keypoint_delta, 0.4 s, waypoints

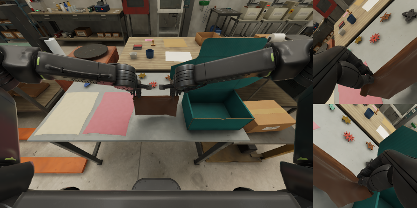R 83 382 378, 0 100 0, 0 0 100, 0, tips 12 37 104, 19 45 106, 3 43 106, -11 38 102, -23 40 92. L -90 381 378, 0 100 0, 0 0 -100, 0, tips 14 -31 105, 18 -42 106, 4 -38 104, -10 -38 103, -23 -40 92. Base. Head 0 50. Camera 576, 0 77 64, 100 0 0

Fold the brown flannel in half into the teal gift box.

R500449488500501500500501500t507538473i497474486m501488493r500501500l500500500 L500449488500500499500500499t505457471i496526485m501509494r500500500l500500500 B500500500
